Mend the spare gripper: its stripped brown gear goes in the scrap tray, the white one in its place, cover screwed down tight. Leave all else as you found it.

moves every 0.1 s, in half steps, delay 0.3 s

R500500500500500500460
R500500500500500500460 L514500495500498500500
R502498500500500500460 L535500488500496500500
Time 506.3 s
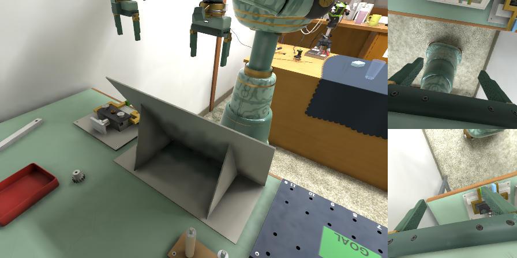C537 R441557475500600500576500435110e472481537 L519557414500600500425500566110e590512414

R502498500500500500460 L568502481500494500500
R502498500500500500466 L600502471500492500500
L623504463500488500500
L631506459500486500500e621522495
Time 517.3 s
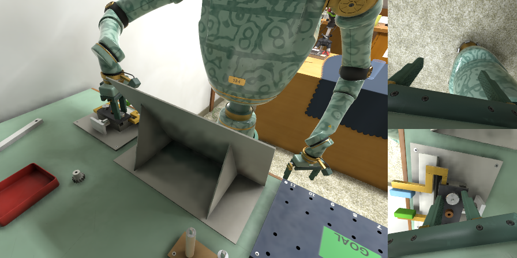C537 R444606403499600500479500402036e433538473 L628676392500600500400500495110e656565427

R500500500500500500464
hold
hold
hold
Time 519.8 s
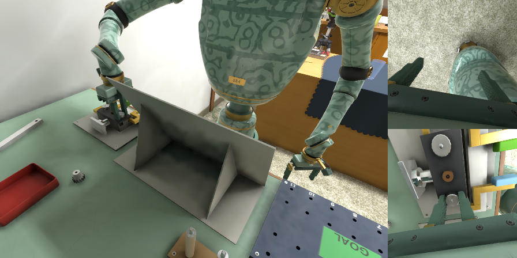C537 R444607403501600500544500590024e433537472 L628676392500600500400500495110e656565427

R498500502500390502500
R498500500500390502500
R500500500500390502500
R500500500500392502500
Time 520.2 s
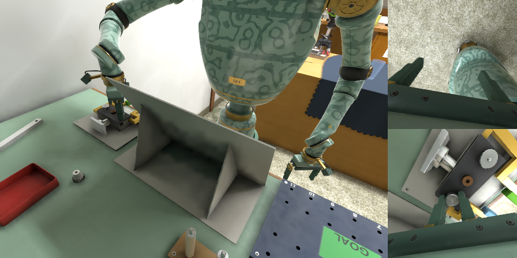C537 R444607403500600500464500593024e433538473 L628676392500600500400500495110e656565427

R500500500500392502500
R500498500500390502500
R500498500500390502500
R500498500500416500500
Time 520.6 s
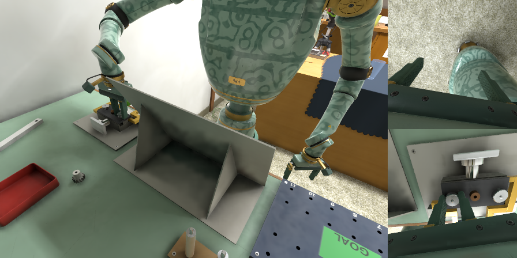C537 R444607403500600500404500528024e433538473 L628676392500600500400500495110e656565427

R500498500500460500500
hold
R500500500500498500500
hold
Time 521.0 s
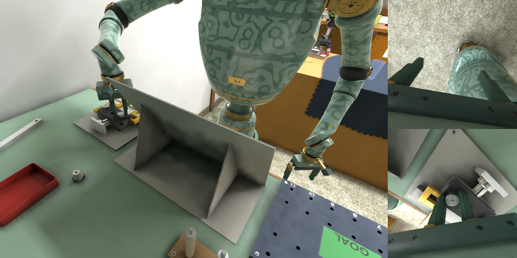C537 R444607403500600500408500461024e433538473 L628676392500600500400500495110e656565427

hold
R500500500500548500510
R500500500500594500509
R500498500500610500500
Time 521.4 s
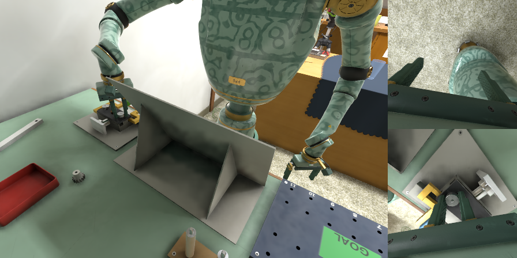C537 R444607403500600500409500459024e433538473 L628676392500600500400500495110e656565427

R500498500500610500500
R502500500500610500500
R500500500500610500500
R500500500500610500500e504506502
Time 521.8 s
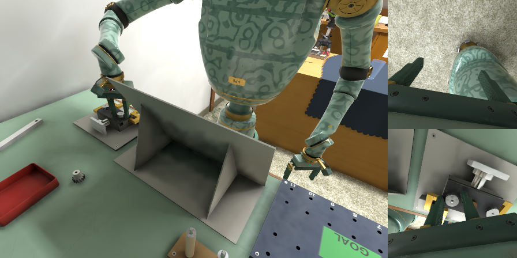C537 R444606403500600500403500523033e433537472 L628676392500600500400500495110e656565427

R500500502500610500500
R502500502500612500500
R500498500500612500500
R500498500498610500500
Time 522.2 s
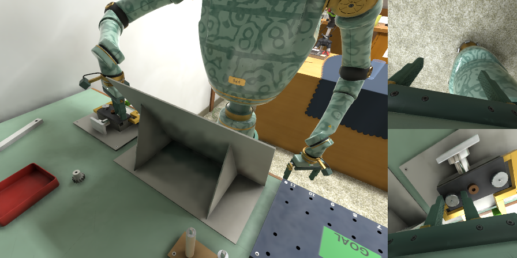C537 R444606403500600500442500582033e433538473 L628676392500600500400500495110e656565427

R500500500498610500500
R500500500500610498500
R500498500500612498500
R500498500500612498500
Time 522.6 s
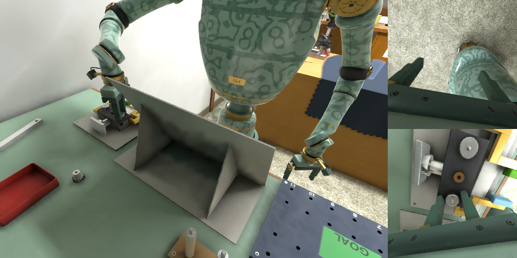C537 R444606403499600500522501598033e433538473 L628676392500600500400500495110e656565427

R500500500500610500500
R500500500500610500500
R502500500500610498500
R502500500500610498500
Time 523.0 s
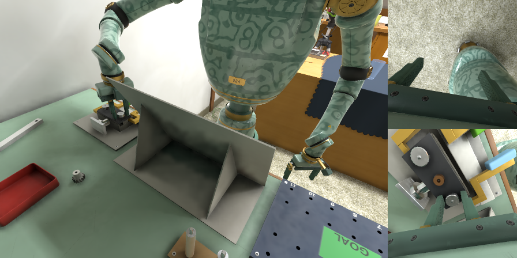C537 R444606403500600500587500549033e433537473 L628676392500600500400500495110e656565427

R500500500500612500500
R500498500500612500500
R500498500498610500500
R500500502498610500500
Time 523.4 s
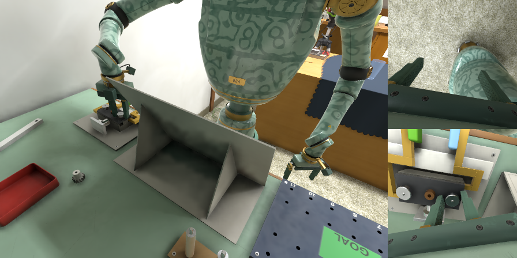C537 R444607403500600500591500459033e433537472 L628676392500600500400500495110e656565427

R500500502500610498500
R500500500500610498500
R500498498500604500500
R500498500500564500500
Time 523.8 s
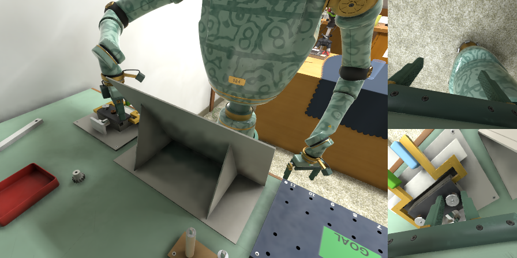C537 R444607403500600500531500405033e433537473 L628676392500600500400500495110e656565427

R500498500500522500500
R500500500
hold
R502500500500492500466
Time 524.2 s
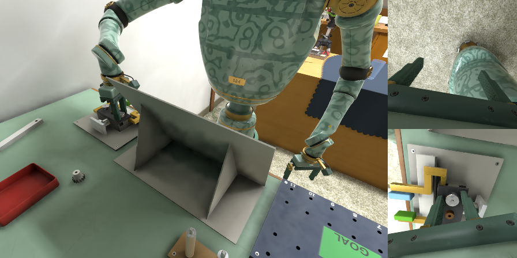C537 R444606403500600500472500404033e433537472 L628676392500600500400500495110e656565427

R500500502500454500500
R500498502500412500500
R500498502500394500500
R500498502500388500500e504506504
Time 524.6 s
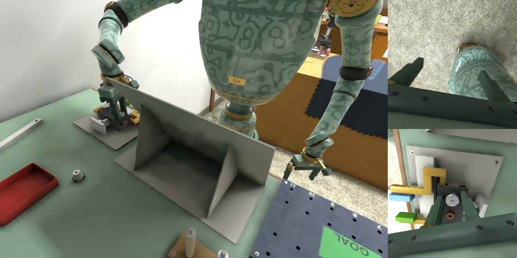C537 R444606403500600500474500403025e433537472 L628676392500600500400500495110e656565427

R500498500500388502500
R500498500500390502500
R500498502500390500500
R500498502500390500500
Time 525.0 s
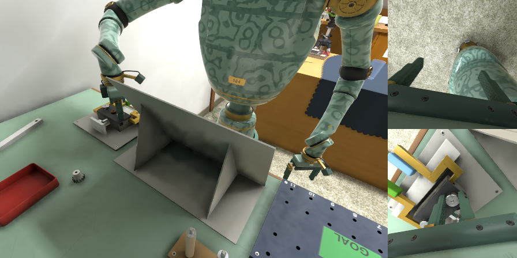C537 R444606403500600500545500411024e433537473 L628676392500600500400500495110e656565427

R500498502500388502500
R500498502500388502500
R500498502500390502500
R500498502500390502500
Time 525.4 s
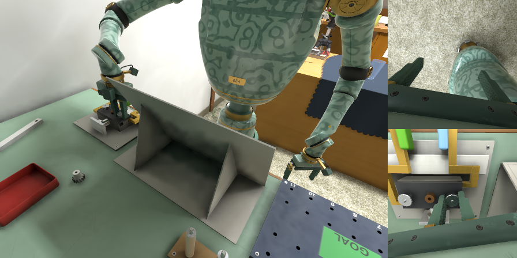C537 R444606403500600500596500473024e433538473 L628676392500600500400500495110e656565427

R500498502500388502500
R500498502500388502500
R500498502500390502500
R500498502500390502500
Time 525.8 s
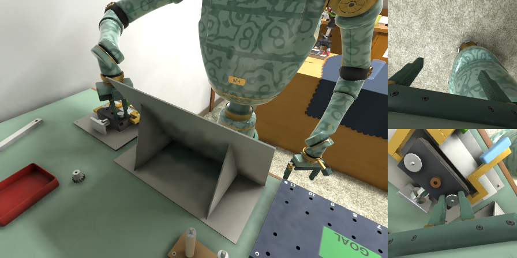C537 R444606403501600500585500553024e433537473 L628676392500600500400500495110e656565427

R500498502500390502500
R500498502498388502500
R500498502498388502500
R500498502500390502500
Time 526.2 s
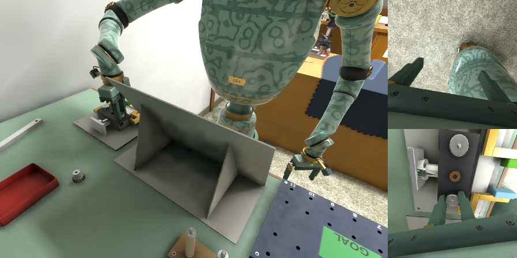C537 R444606403501600500507500600024e433537472 L628676392500600500400500495110e656565427

R500498502500390502500
R500498502500390502500
R500498502500388502500e502506502
R500498502500388502500
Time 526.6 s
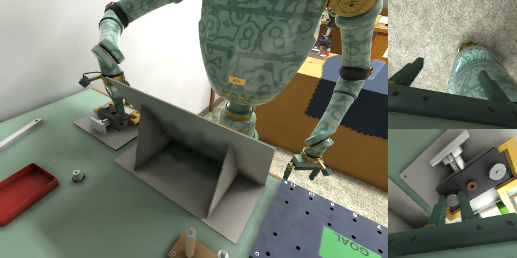C537 R444606403500600500439500579024e433537472 L628676392500600500400500495110e656565427

R500498502500390502500
R500498502500396502500
R500498502500434502500
hold
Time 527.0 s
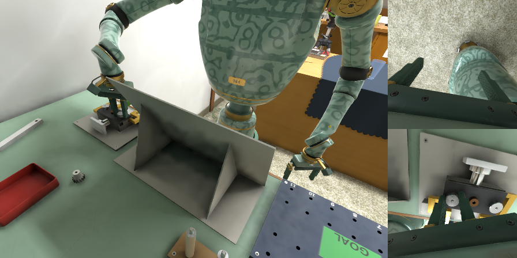C537 R444606403500600500400500497024e433538473 L628676392500600500400500495110e656565427

hold
hold
R500498502500546500510
R500498502500592500509
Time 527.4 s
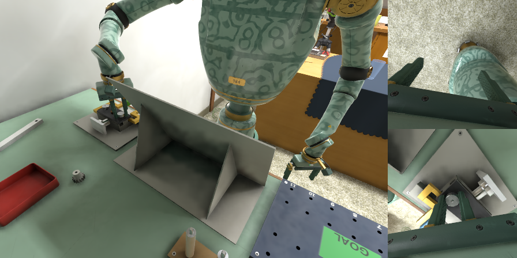C537 R444606403500600500409500459024e433538473 L628676392500600500400500495110e656565427

R500498502500612500500
R500498500500612500500
R500500498500610500500
R500500500500612500500
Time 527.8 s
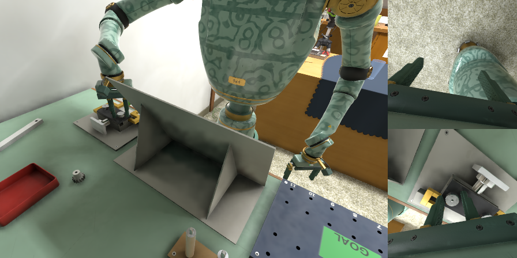C537 R444606403500600500400500502033e433538473 L628676392500600500400500495110e656565427

R500500500500612500500
R500498500500610500500
R502500500500610498500
R502500500500610498500
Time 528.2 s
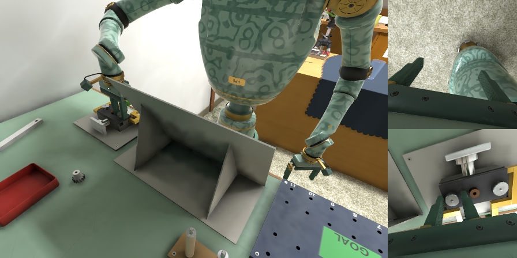C537 R444606403500600500435500576033e433537473 L628676392500600500400500495110e656565427

R500500500500612500500
R500498500500610500500
R500498500500610500500
R500500500500612500500
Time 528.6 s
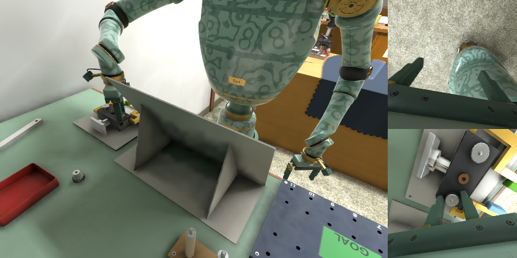C537 R444606403500600500512500599033e433537473 L628676392500600500400500495110e656565427

R500500500500612498500
R500500500498610498500e504504502
R500498500500610500500
R502500502500610500500
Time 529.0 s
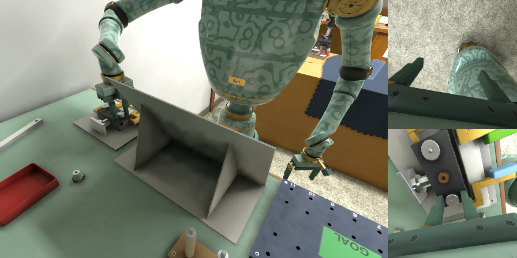C537 R444606403499600500575501566033e433537472 L628676392500600500400500495110e656565427

R500500500500610500500
R500500500500610498500
R500498500500612498500
R500498502500612500500
